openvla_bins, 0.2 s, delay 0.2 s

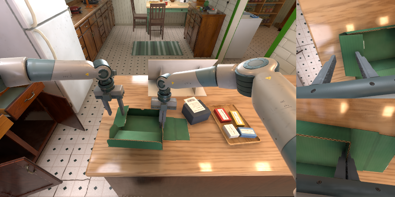R 77 151 758, -2 89 45, 100 5 -5, 2. L -170 75 721, 8 75 66, 99 -2 -10, 59. Base. Camera 662, 0 -71 -70

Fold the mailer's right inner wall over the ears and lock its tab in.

128 128 128 128 128 128 0 136 138 138 115 130 129 119 128 128 128
